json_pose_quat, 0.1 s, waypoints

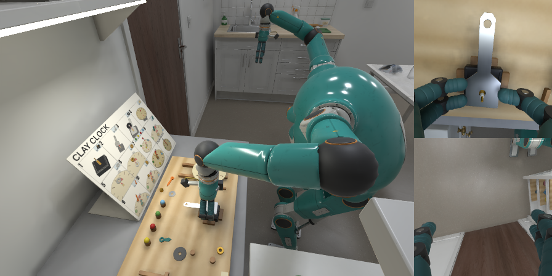R 386 -471 263, 0 0 -100, 0 100 0, 126, tips 0 -75 146, 12 74 147, -12 74 147. L 363 462 45, 0 0 -100, 21 -98 0, 36, tips 0 27 129, 12 -27 131, -12 -27 131. Base. Camera 208 841 645, 30 -73 -61, -93 -36 -3
{"right": {"position": [0.386, -0.471, 0.263], "rotation": [0.000, 0.001, 1.000, 0.000], "gripper": 0.126, "thumb": [0.000, -0.075, 0.146], "index": [0.012, 0.074, 0.147], "middle": [-0.012, 0.074, 0.147]}, "left": {"position": [0.363, 0.462, 0.045], "rotation": [0.000, 0.994, 0.107, -0.002], "gripper": 0.036, "thumb": [0.000, 0.027, 0.129], "index": [0.012, -0.027, 0.131], "middle": [-0.012, -0.027, 0.131]}, "base": [0.000, 0.000, 0.000]}

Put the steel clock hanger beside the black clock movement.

{"left": {"position": [0.363, 0.462, 0.033], "gripper": 0.022, "thumb": [0.000, 0.019, 0.126], "index": [0.012, -0.020, 0.129], "middle": [-0.012, -0.020, 0.129]}, "base": [0.000, 0.000, -0.001]}
